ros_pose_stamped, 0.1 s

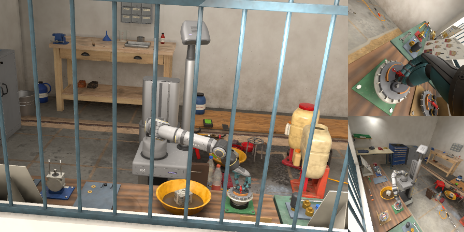R 414 440 897, 0 0 -100, -3 100 0, 7, tips 13 28 105, 18 48 105, 3 48 105. Base. Camera 1966 224 1796, -93 -6 -35, -9 99 5
pose: {position: {x: 0.4145, y: 0.4403, z: 0.8971}, orientation: {x: 0.013, y: -1.000, z: 0.000, w: 0.002}}
gripper: {position: 0.0070}
thumb: {thumb_x: 0.0128, thumb_y: 0.0281, thumb_z: 0.1047}
index: {index_x: 0.0183, index_y: 0.0477, index_z: 0.1053}
middle: {middle_x: 0.0035, middle_y: 0.0478, middle_z: 0.1052}
base: {forward: 0.0000, left: 0.0000, turn_left: 0.000}

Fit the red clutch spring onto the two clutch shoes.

pose: {position: {x: 0.4144, y: 0.4403, z: 0.8972}, orientation: {x: 0.013, y: -1.000, z: 0.000, w: 0.002}}
gripper: {position: 0.0087}
thumb: {thumb_x: 0.0128, thumb_y: 0.0270, thumb_z: 0.1047}
index: {index_x: 0.0183, index_y: 0.0492, index_z: 0.1053}
middle: {middle_x: 0.0034, middle_y: 0.0493, middle_z: 0.1053}
base: {forward: 0.0002, left: 0.0002, turn_left: 0.000}
